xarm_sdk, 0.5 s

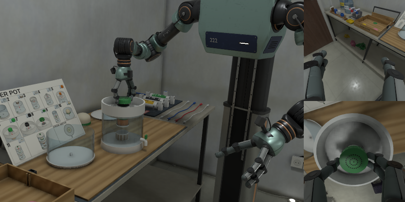R 355 -367 235, -1 2 -100, -100 -6 1, 60, tips 0 -41 145, 12 37 146, -12 36 147. L 565 294 232, 71 -44 -55, -54 -84 -2, 126, tips 0 75 145, 12 -74 147, -12 -74 147. Base. Camera 1259 621 597, -72 -65 -27, -68 73 5
right.set_servo_cartesian([355.0, -366.7, 235.1, 179.4, 0.9, -86.3])
right.set_gripper_position(403)
right.move_thumb(0.0, -40.9, 145.3)
right.move_index(11.5, 36.5, 146.5)
right.move_middle(-11.5, 35.6, 146.6)
left.set_servo_cartesian([565.0, 294.0, 231.6, -177.8, -56.8, -34.4])
left.set_gripper_position(850)
left.move_thumb(0.0, 75.1, 145.4)
left.move_index(11.5, -74.1, 146.5)
left.move_middle(-11.5, -74.1, 146.5)
base.move(0.0, 0.0, 0.0)

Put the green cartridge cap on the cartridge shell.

right.set_servo_cartesian([355.5, -366.5, 211.8, 179.3, 1.1, -86.4])
right.set_gripper_position(303)
right.move_thumb(0.0, -9.0, 137.4)
right.move_index(11.5, 10.9, 140.6)
right.move_middle(-11.5, 9.0, 140.4)
left.set_servo_cartesian([565.1, 294.0, 231.7, -177.7, -56.8, -34.5])
base.move(0.0, 0.1, 0.0)
